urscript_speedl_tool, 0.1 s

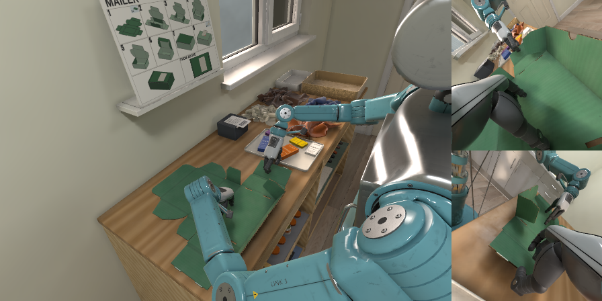R 151 659 790, 2 100 3, -61 3 -79, 25, tips 18 19 106, 16 75 108, 6 43 74. L -38 672 582, -1 100 2, -43 1 -90, 65, tips 14 9 124, 15 -97 126, 6 -44 74. Base. Camera 686, -3 58 82, 100 6 0

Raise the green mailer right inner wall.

speedl(in_tool([0.004, 0.036, -0.051, 0.29, 0.00, 0.00]), a=5) # right
rq_move(234) # right
set_thumb([0.000, 0.000, 0.000]) # right
set_index([0.000, 0.000, 0.000]) # right
set_middle([0.000, 0.000, 0.000]) # right
speedl(in_tool([0.000, 0.000, 0.000, 0.00, 0.00, 0.00]), a=5) # left
rq_move(121) # left
set_thumb([0.000, 0.000, 0.000]) # left
set_index([0.000, 0.000, 0.000]) # left
set_middle([0.000, 0.000, 0.000]) # left
set_base([0.000, 0.000, 0.00])
